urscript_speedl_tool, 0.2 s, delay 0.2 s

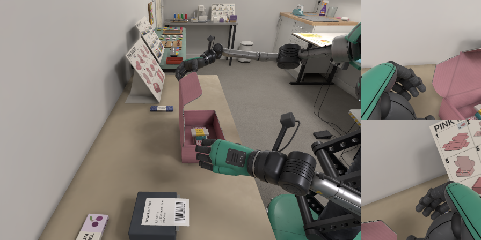R 16 370 940, -35 50 -79, -92 0 40, 40, tips 15 19 125, 21 74 125, 4 75 125, -12 75 122, -28 77 109. L 93 381 440, -14 63 77, 96 27 -4, 40, tips 15 -19 124, 21 -74 126, 4 -74 125, -13 -75 122, -28 -77 109. Base. Camera 560, 0 55 84, 100 0 0

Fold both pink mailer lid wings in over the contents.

speedl(in_tool([0.000, 0.000, 0.000, 0.00, 0.00, 0.00]), a=5) # right
rq_move(148) # right
set_thumb([0.000, 0.000, 0.000]) # right
set_index([0.000, 0.000, 0.000]) # right
set_middle([0.000, 0.000, 0.000]) # right
set_ring([0.000, 0.000, 0.000]) # right
set_little([0.000, 0.000, 0.000]) # right
speedl(in_tool([0.002, -0.066, 0.008, 0.29, 0.10, -0.59]), a=5) # left
rq_move(150) # left
set_thumb([0.000, 0.000, 0.000]) # left
set_index([0.000, 0.000, 0.000]) # left
set_middle([0.000, 0.000, 0.000]) # left
set_ring([0.000, 0.000, 0.000]) # left
set_little([0.000, 0.000, 0.000]) # left
set_base([0.000, 0.000, 0.00])
